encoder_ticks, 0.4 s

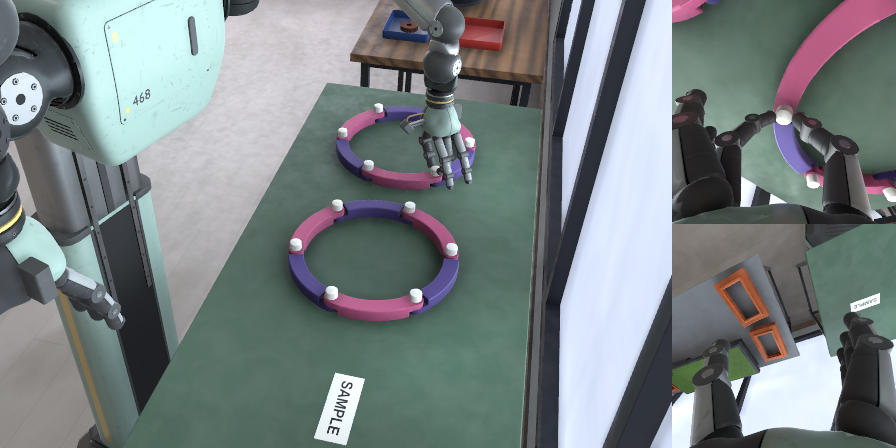R joints 1 136 4 110 -75 44 27, 398 -467 440, 0 0 -100, 0 100 0, 126, tips 0 -75 145, 23 74 147, 0 74 147, -23 74 147. L joints 74 92 -104 103 -57 -4 67, 350 548 51, 6 -4 -100, -85 52 -8, 17, tips 0 18 145, 23 -88 139, 0 -17 146, -23 -89 140. Torso joints 814. Base. Camera 849 -692 934, -41 67 -62, 85 52 1
2059,3591,2090,3298,1193,2548,2355,126,0,-75,145,23,74,147,0,74,147,-23,74,147,2895,3100,869,3215,1397,2007,2809,17,0,18,145,23,-88,139,0,-17,146,-23,-89,140,814,0,0,2048

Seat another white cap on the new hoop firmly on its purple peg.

2060,3591,2089,3298,1193,2548,2354,126,0,-75,145,23,74,147,0,74,147,-23,74,147,2906,3117,890,3237,1364,2006,2815,25,0,24,145,23,-89,139,0,-23,146,-23,-90,139,814,0,0,2048
